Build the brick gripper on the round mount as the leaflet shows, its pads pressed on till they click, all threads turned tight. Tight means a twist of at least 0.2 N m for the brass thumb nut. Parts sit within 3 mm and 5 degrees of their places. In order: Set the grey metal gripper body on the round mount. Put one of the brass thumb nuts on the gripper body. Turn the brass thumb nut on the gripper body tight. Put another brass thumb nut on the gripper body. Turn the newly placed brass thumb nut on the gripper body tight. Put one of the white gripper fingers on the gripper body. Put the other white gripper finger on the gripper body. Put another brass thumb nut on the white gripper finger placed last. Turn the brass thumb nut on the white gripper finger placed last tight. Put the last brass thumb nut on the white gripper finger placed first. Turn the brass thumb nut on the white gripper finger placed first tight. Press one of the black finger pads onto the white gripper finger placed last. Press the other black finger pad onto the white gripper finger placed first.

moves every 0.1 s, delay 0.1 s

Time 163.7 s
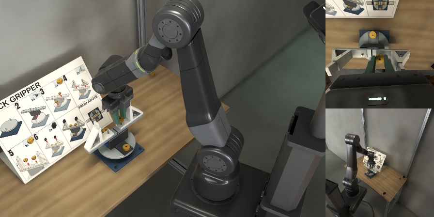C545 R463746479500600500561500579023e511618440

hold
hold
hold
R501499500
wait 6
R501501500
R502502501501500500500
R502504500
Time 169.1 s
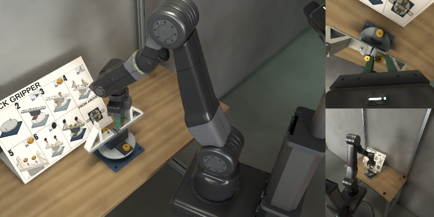C545 R463750479501600500520500598033e508620441

R501500499500477500500
R501500499500456500500
R501500500500446500500
R500500500500444500500
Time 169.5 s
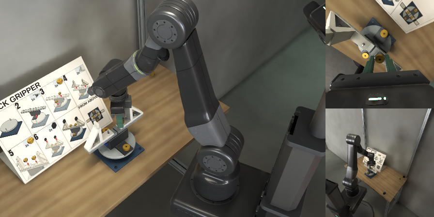C545 R463750479501600500486500599031e508620441

R500500500500444500500
R501500500500444500500
R501499500500444500500
R501499499500444500500
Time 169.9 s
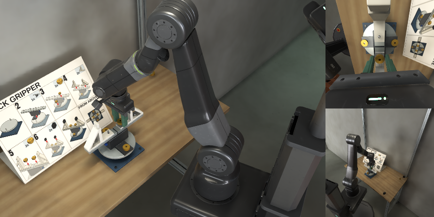C545 R463751479501600500417500555031e508620441

R501499499500444500500
R501500500500444500500
R500500500500444500500
R500500500500444500500
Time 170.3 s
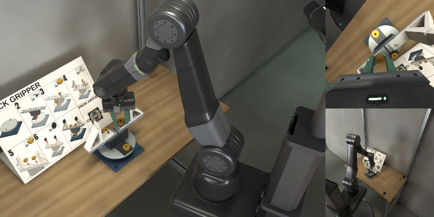C545 R464750479500600501403500474031e508620441

R500499500500444499500
R501499500500445499500
R501500499500445500500
R501500499500444500500
